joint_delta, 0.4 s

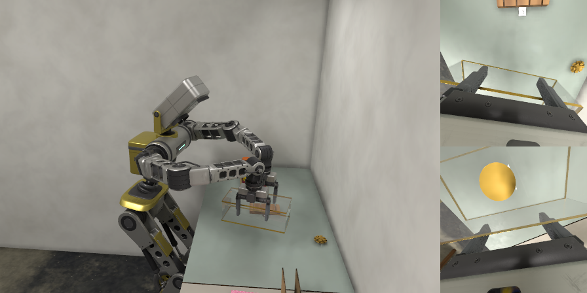R joints 105 44 -101 85 100 -90 -46, 504 -245 171, 0 0 -100, 100 -6 0, 104. L joints 104 -15 -108 40 116 -87 -40, 513 -95 170, 0 0 -100, 100 -6 0, 105. Torso joints 319. Base. Camera 720 -1518 938, -25 90 -35, 96 27 2

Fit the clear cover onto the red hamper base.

R500499500501501500500499 L500498501498501500501499 B500500506
